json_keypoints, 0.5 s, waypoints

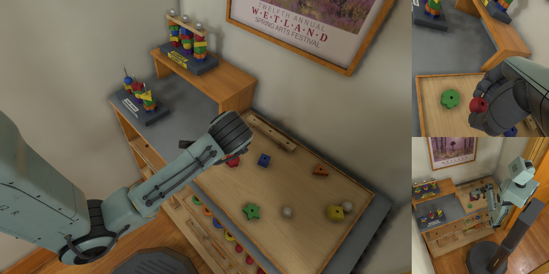R 445 -156 119, -1 -1 -100, 94 33 -1, 27, tips 20 34 148, 31 79 149, 8 80 149, -13 52 68. Base. Camera 55 -283 678, 59 25 -76, 39 -92 0
{"arm": {"points": [446.1, -155.7, 239.0, 423.2, -164.2, 119.2, 467.1, -148.7, 118.8], "thumb": [19.8, 33.9, 148.1], "index": [30.6, 79.2, 149.2], "middle": [8.1, 80.0, 149.3], "ring": [-13.4, 51.6, 68.1]}, "base": [0.0, 0.0, 0.000]}

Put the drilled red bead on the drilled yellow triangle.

{"arm": {"points": [497.0, -47.8, 269.0, 481.2, -52.8, 149.1, 511.5, -42.2, 149.0], "thumb": [20.3, 44.3, 146.1], "index": [29.6, 74.1, 148.2], "middle": [8.1, 74.1, 147.3], "ring": [-13.4, 51.0, 67.4]}, "base": [0.2, 0.0, 0.000]}
